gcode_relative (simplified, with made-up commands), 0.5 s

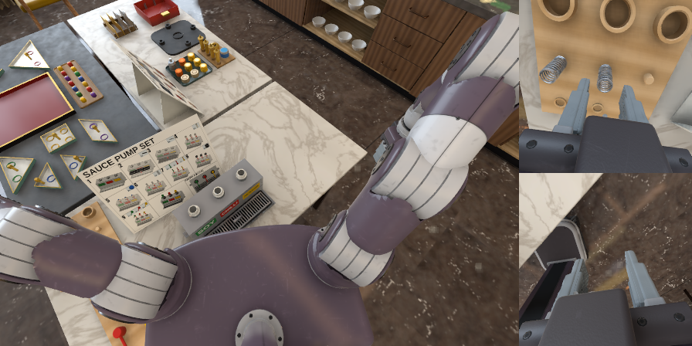R 331 -455 1070, -1 0 -100, 1 -100 0, 48. L 285 626 870, -1 0 -100, 53 -85 0, 40. Base. Camera 5 -8 1695, 46 -7 -89, -15 -99 0

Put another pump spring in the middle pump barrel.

T1 G91 G1 X-0.2 Y-0.4 Z-0.1
T2 G91 G1 X-1.8 Y-0.3 Z-17.5
